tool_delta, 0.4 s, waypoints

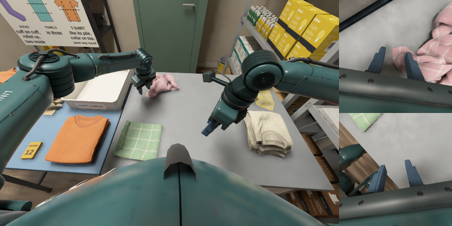R 122 358 235, -26 96 1, 52 13 85, 40. L -130 482 546, -13 96 25, 71 -8 70, 41. Base. Head 3 51. Camera 1350, 0 78 63, 100 0 0

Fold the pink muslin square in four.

R500500500 L500509512499502500495 B500500500
